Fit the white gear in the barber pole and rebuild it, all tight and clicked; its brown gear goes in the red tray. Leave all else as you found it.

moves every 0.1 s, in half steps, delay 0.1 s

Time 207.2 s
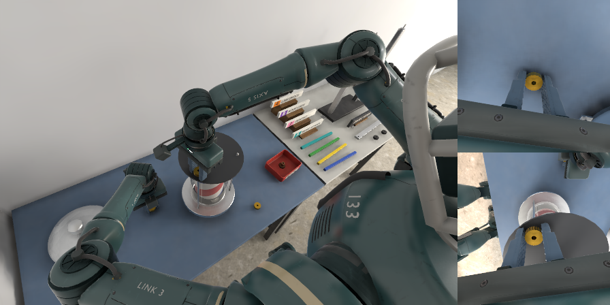C550 R498626329501600500425500566024e566548347 L458691332500600500582500558024e461604265

R496498501500500502509
hold
hold
R500500500500488500500
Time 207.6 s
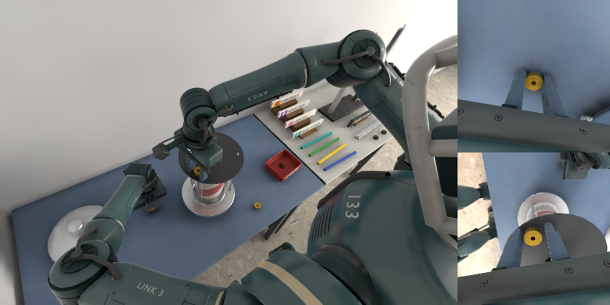C550 R497626329500600500425500566033e566547347 L458691332500600500582500558024e461604265

R500500502500446500500
R500502502500404500500
R500500500500386500500
R502500500501382498500
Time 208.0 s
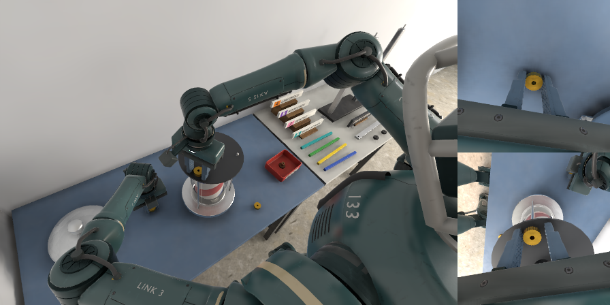C550 R497626329500600500402500521033e567551351 L458691332500600500582500558024e461604265

R500500500502382500500
R500500500500382500500
R500500500500384500500
R500502500500384500500
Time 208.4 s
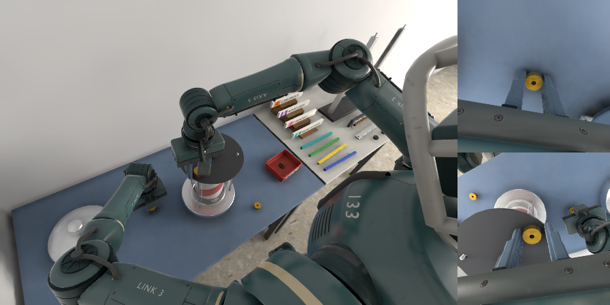C550 R497626329500600500422500437033e567556354 L458691332500600500582500557024e461604265

R500500500500382500500
R500500500500382500500
R500500502502382500500
R500500500502382500500
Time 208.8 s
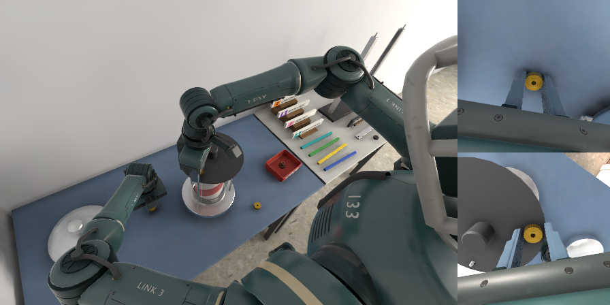C550 R497626329500600500501500400033e567560356 L458691332500600500582500558024e461604265

R500500500500384498500e499510502
R500502500500384498500
R500500500500382500500
R500500500500382500500
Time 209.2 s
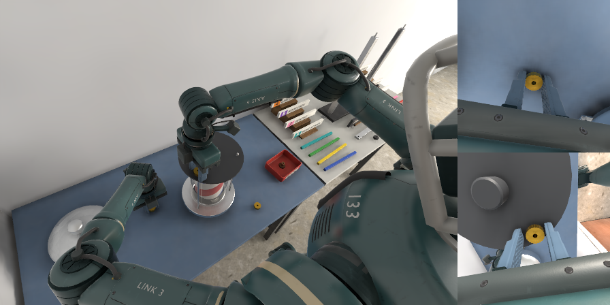C550 R497626329500600500571500429033e566562356 L458691332500600500582500558024e461604265

R500500500500382500500
R500500500500382500500
R500500500500384500500
R500500500500384500500
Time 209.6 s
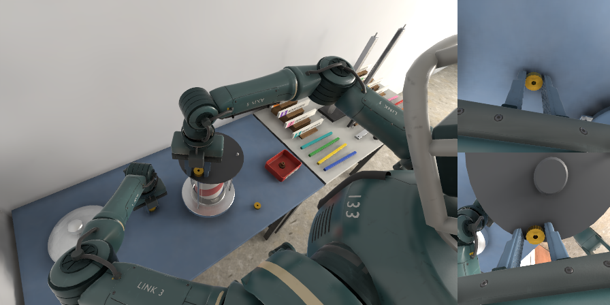C550 R497626329500600500597500522033e566566358 L458691332500600500582500557024e461604265

R500502500502382500500
R500500500502394500487
R502500500500436500500
hold
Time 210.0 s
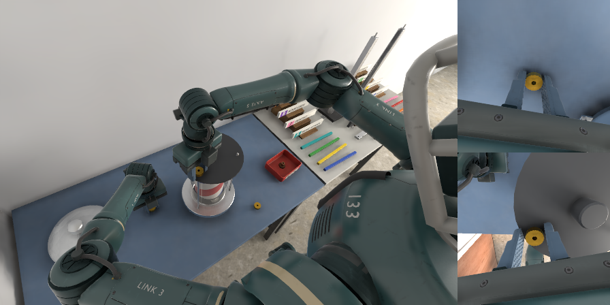C550 R497626329500600500552500586025e566568358 L458691332500600500582500557024e461604265

hold
R500500500500512498500
R500500500500554500495
R500500498500598500500
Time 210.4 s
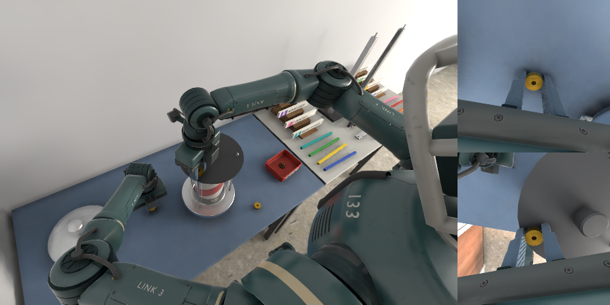C550 R497626329500600500556500583025e566568358 L458691332500600500582500558024e461604265

R500500498500614500500e501484496
R500500498500616500500
R498500499500618502500
R497500497500618502500
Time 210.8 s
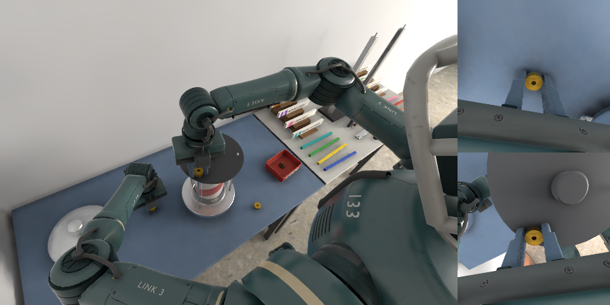C550 R498626329500600500599500512025e566565358 L458691332500600500582500557024e461604265

R497500497499618502500
R495500497499618502500
R495500497500618502500
R493500497500618502500e500478490
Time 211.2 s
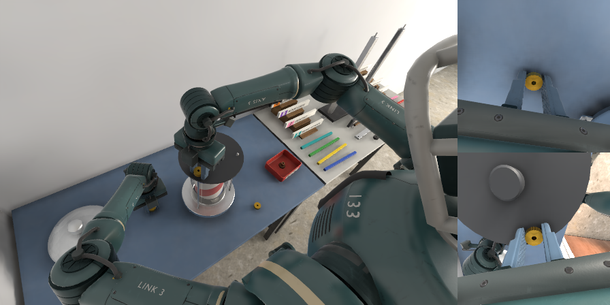C550 R498626329501600500571500430025e567563357 L458691332500600500582500558024e461604265

R494500499500618502500
R494500499500616502500
R494500499500616502500
R494500499500618502500
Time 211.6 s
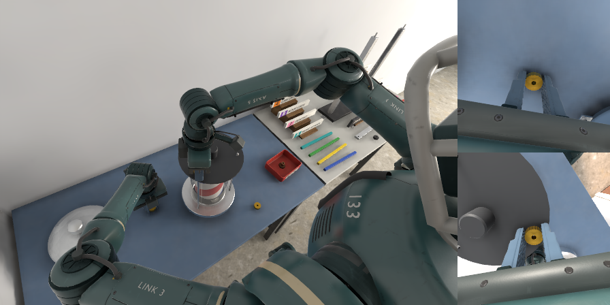C550 R498626329501600500490500400024e566558355 L458691332500600500582500557024e461604265

R494500501501618504500
R494500501501618504500
R494500501500618502500
R494500501500618502500
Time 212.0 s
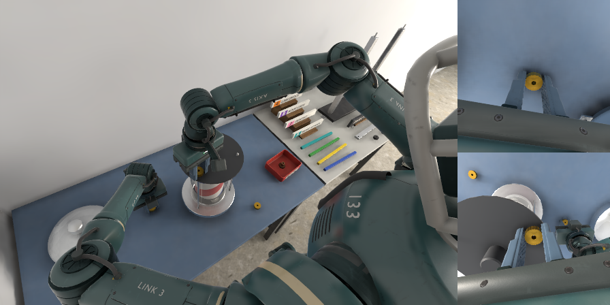C550 R498626329500600500416500446024e567555353 L458691332500600500582500558024e461604265

R494500501500618502500
R494500501500618502500
R494500501500618502500
R496500501500606502500e499474478
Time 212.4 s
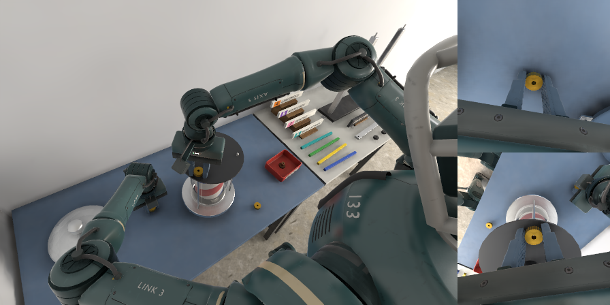C550 R498626329501600500405501532024e566550350 L458691332500600500582500558024e461604265

R496500501500564502500
hold
hold
hold
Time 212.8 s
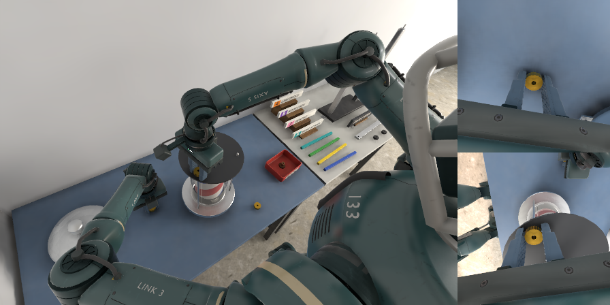C550 R498626329501600500425501566024e566548348 L458691332500600500582500558024e461604265

hold
hold
R496500501500500502510
R496500501500500502509
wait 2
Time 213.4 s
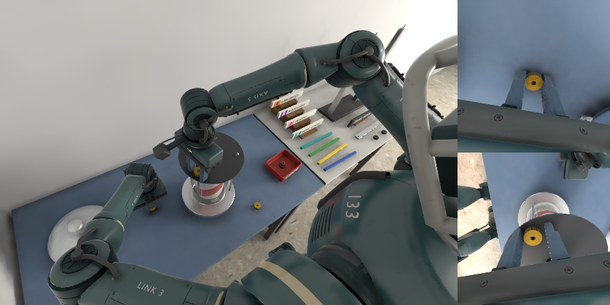C550 R497626329500600500425500566033e566548348 L458691332500600500582500558024e461604265

R500500500500484500500
R500500500500440500500
R500500500500402500500
R500500502502388500500
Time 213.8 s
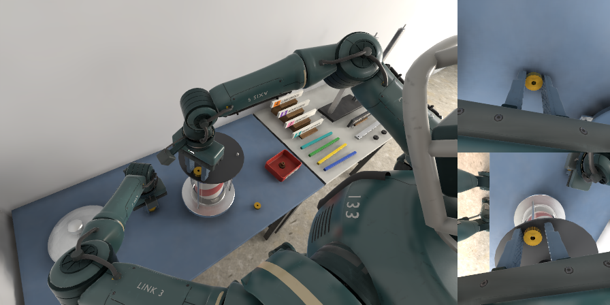C550 R497626329500600500405500530033e567550350 L458691332500600500582500558024e461604265

R500500500502386500500
R500500500500384500500
R500500500500384500500
R500500502502386500500
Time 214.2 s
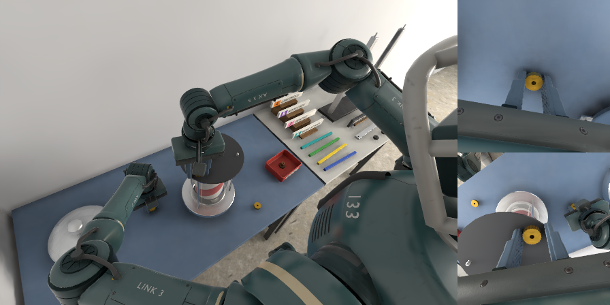C550 R497626329500600500416500446033e567555353 L458691332500600500582500558024e461604265

R500502500502384500500
R500500500500384498500
R500500500500386498500
R500500500500386500500
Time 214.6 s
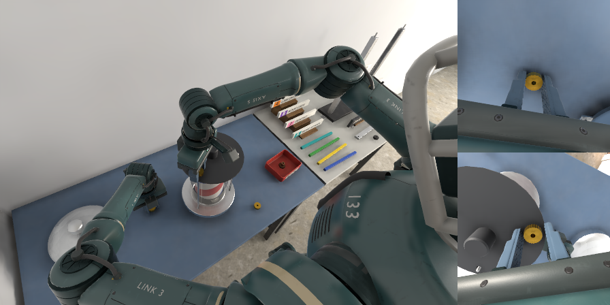C550 R497626329500600500488500401033e566560355 L458691332500600500582500558024e461604265

R500500500500384500500
R500500500500384500500
R500502502500384500500e501506504
R500502500500384500500
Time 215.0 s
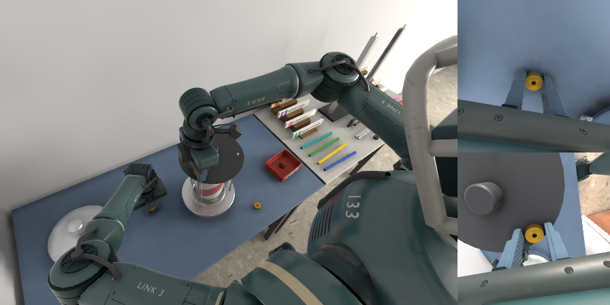C550 R497626329500600500569500428033e567563357 L458691332500600500582500558024e461604265

R500500500500400500487
R500500500500444500500
R500500502502482500500
hold
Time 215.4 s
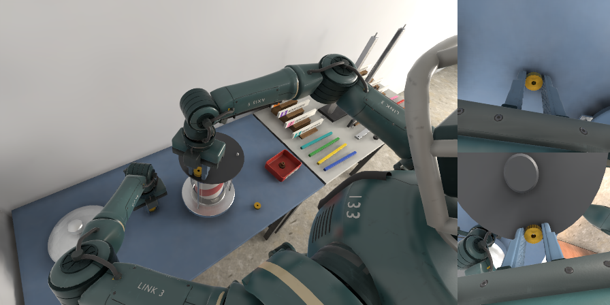C550 R497626329500600500595500467025e566564357 L458691332500600500582500558024e461604265

R497500503500516500500
R497500503500560502495
R497500503500600502500
R497500503500614500500
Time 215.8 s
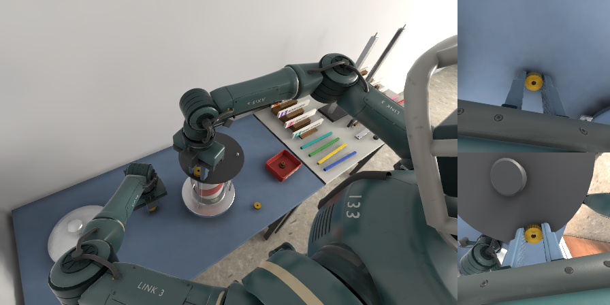C550 R497626329500600500574500433025e566563357 L458691332500600500582500557024e461604265

R499500502500616502500
R499500502500618502500
R499500502500618500500
R498500500500616500500
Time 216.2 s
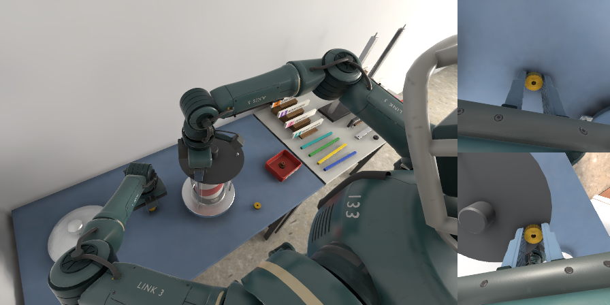C550 R497626329500600500496500400025e567560356 L458691332500600500582500557024e461604265

R498500500500616500500
R498500500500616500500
R498500499500616500500e499476486
R498500499500614502500
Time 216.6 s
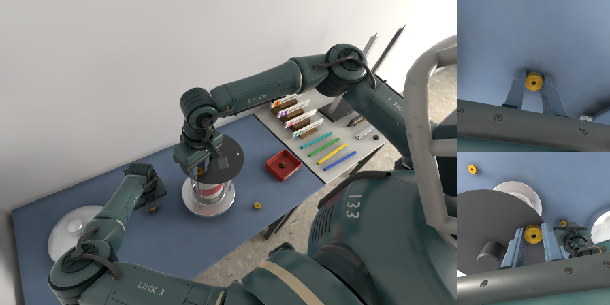C550 R497626329500600500420500440025e567556354 L458691332500600500582500558024e461604265

R498500499500614502500
R497500497500614500500
R495500497500614500500
R495500497500616502500
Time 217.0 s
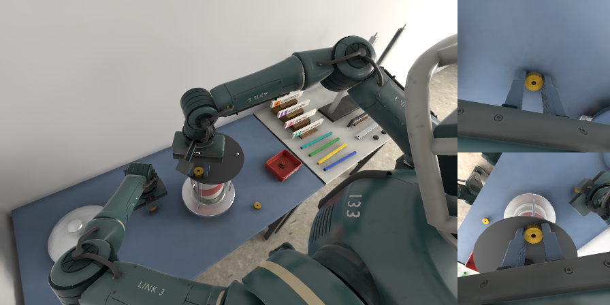C550 R498626329501600500401501511025e567552352 L458691332500600500582500557024e461604265

R495500497500602502500
R493500497499556502500
R493500497499518502500
hold
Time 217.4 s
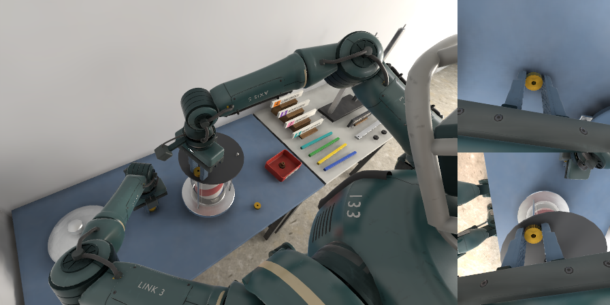C550 R498626329501600500424501565025e566549349 L458691332500600500582500557024e461604265

hold
R498500500500500500500
hold
hold
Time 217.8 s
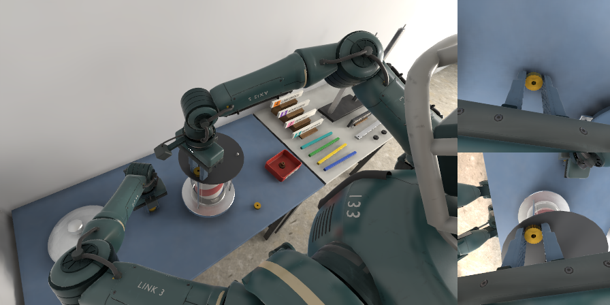C550 R498626329501600500424501565025e566549349 L458691332500600500582500558024e461604265

hold
R500500500500500500500
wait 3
R500500500500500500515
hold
hold
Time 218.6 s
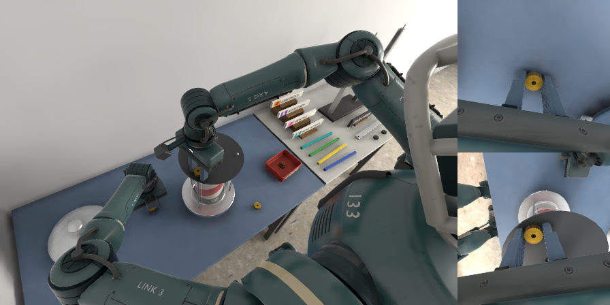C550 R498626329501600500425501566037e567548349 L458691332500600500582500558024e461604265

hold
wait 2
R500498500500498500500
R498478499500490502500 L500480500
R496450499500480502500 L500456500
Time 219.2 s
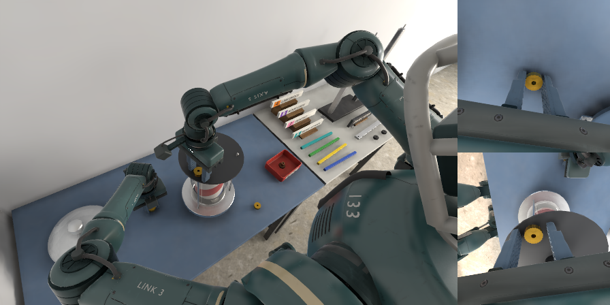C550 R498625329501600500424501564040e567548349 L458691332500600500582500557024e460603264

R506436501500452500500 L502428501500498500500
R519438502500420500500 L502406501500496500500
R534452506500404500500 L501396506500488500500
R545470510500402500500 L502394510500478500500
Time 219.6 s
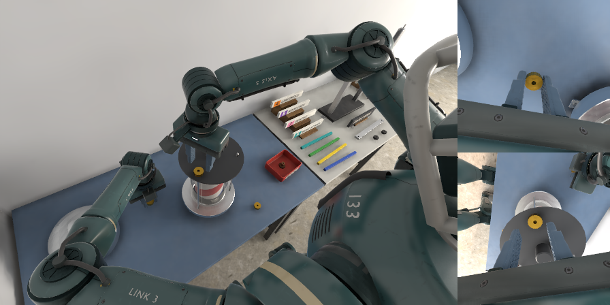C550 R500612330500600500403500525040e572544353 L458673333500600500580500560024e457595261

R556492511500400498500 L506396515500462500500
R564508512501400498500 L507398521500444500500
R571522514502400500500 L509410529500428498500
R578532517500400500500 L510422535500414498500
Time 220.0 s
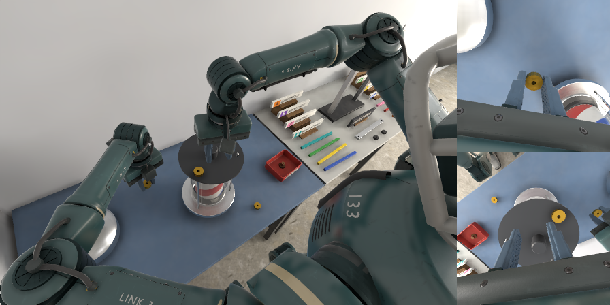C550 R513611332500600501413500451040e583545364 L459651337500600500555500583024e457587263

R582542518500402498500 L511438538500406500500
R584550517500402498500 L509452539500404500500e511478537
R577558515500400498500 L511466537502404500500e510480535
R569564515501400498500 L511474537502404500500
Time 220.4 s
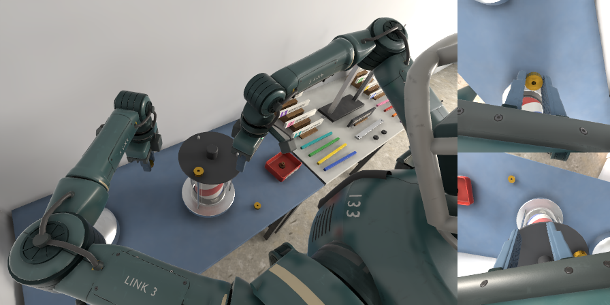C550 R531621336499600500471500404040e595552376 L461638345500600500487500599024e459582271

R563570514501400498500e540544532 L513480536500404500500
R554572512500400500500e535542527 L514476534500404500500
R545578510500402500500e525546521 L517478529500406500500
R537582508501402498500e517550519 L519478526502406500500
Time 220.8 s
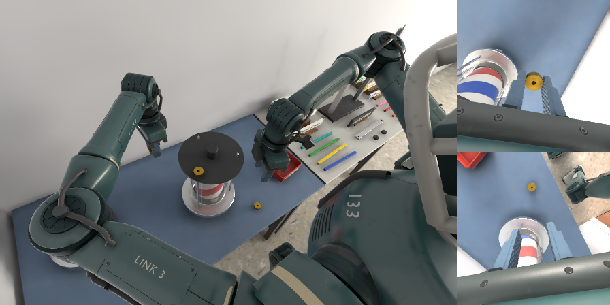C550 R545637338500600500545500411040e603562382 L464633352500600500424500565024e462580278

R530586507501400498500e507548513 L520478524502404500500
R524590505500400498500e502546510 L523478521500404500500
R517596504500400500500e493546504 L525478519500404500500
R509600504502400500500 L526478516500404500500
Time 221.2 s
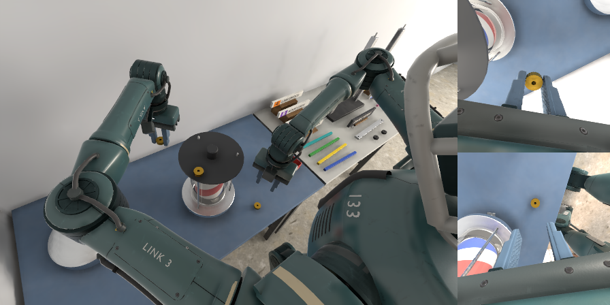C550 R551656339500600500594500467040e603573384 L469628358500600500400500499024e465578283

R504600501502402500500 L530478514500404500500
R500598502500404500500 L531478511500404500500
R500582502500420500500 L535478508500404500500
R500562502502440500500 L536478506500404498500
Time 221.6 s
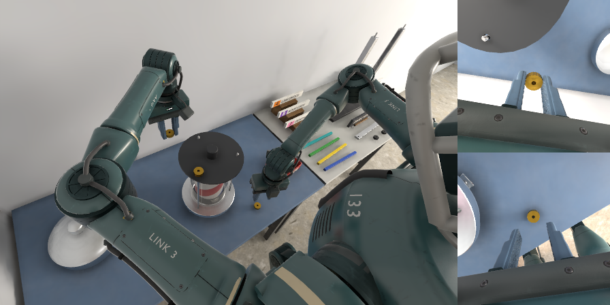C550 R552678339500600500592500538040e598584383 L476623361500600500427500432024e467575287

R500534500502466500500 L537476501500404498500
R500510500500488500500 L539478501500404500500
L539478501500404500500
L539480501500404500500
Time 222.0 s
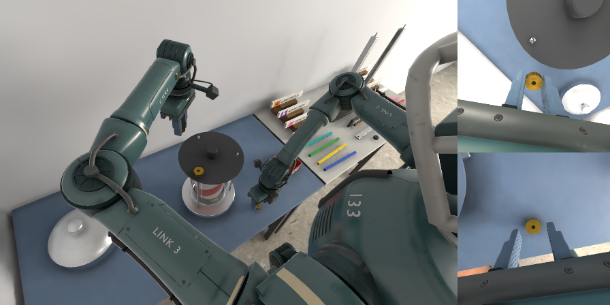C550 R552685339500600500582500558040e597586382 L484618361500600500491500400024e468573289

L539482501500406500500
L537484501500408500500
R500500500 L531492501500424500500
L523502501500444498500
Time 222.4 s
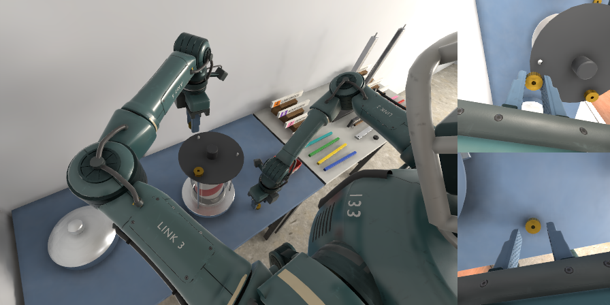C550 R552684339500600500582500557040e597586382 L493614361500600500557500418024e470571291

L513504501500468498500
hold
hold
R498518500 L500522498
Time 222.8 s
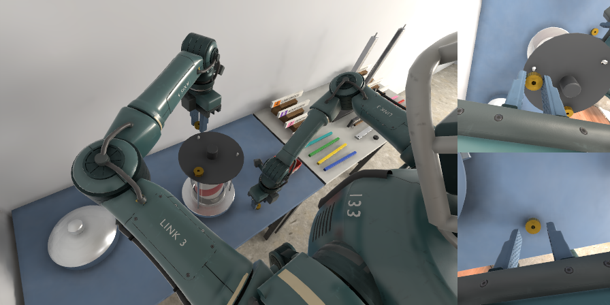C550 R552684339500600500582500557040e597586382 L495615361500600499572499430024e471571291

R497534503 L499542496e494512493
R499532502 L497540497
R500520500500500500481 L498524499
R500510500 L500518500502500501500
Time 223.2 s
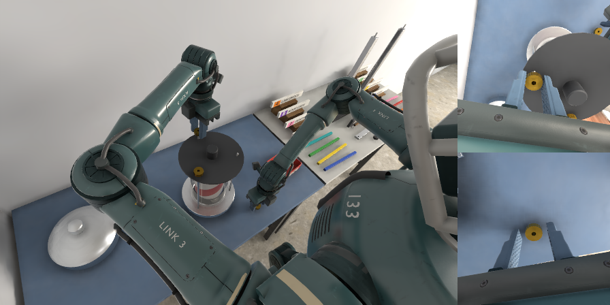C550 R552690340500600500582500557040e596590381 L495621361501600499572499430024e470574290

L500516500500506502500
L500508500500546500500
L500502500500588500500
R500500500500500500494 L500502498500608500500
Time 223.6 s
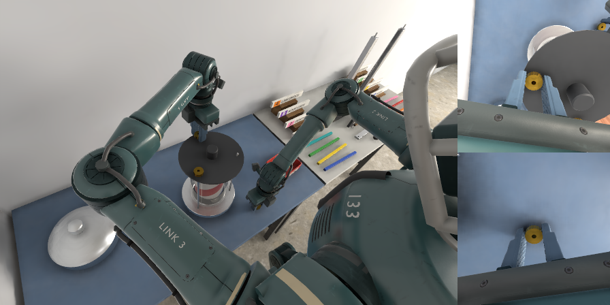C550 R552691340500600500582500557025e596590381 L495624361500600500553500415024e469575290

L500502498500610500500
L500502498498610500500
L500502498498612500500
L500502498500612500500
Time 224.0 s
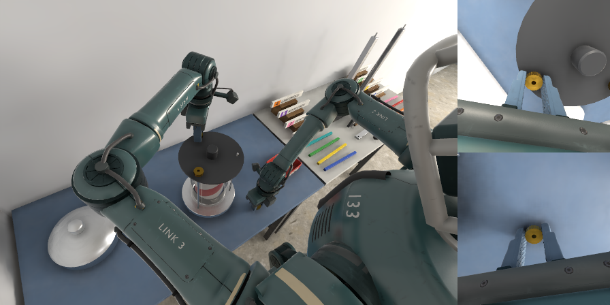C550 R552691340500600500582500557025e596590381 L495624361500600500472500404024e469576290

L500502498500612502500
L500502498500612502500
L500502498498610500500
L500502498498610500500
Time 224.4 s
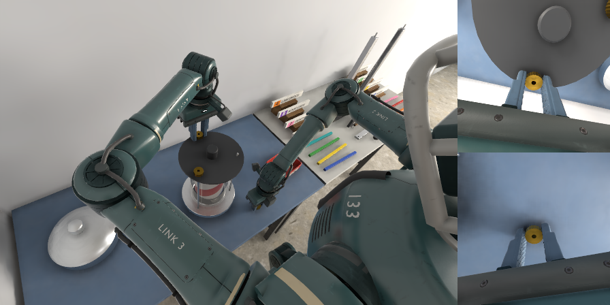C550 R552691340500600500582500557025e596590381 L495624361500600501409500458024e469576290

L500502498498612500500
L500502498499612502500
L500502498500610502500
L500502498500610500500
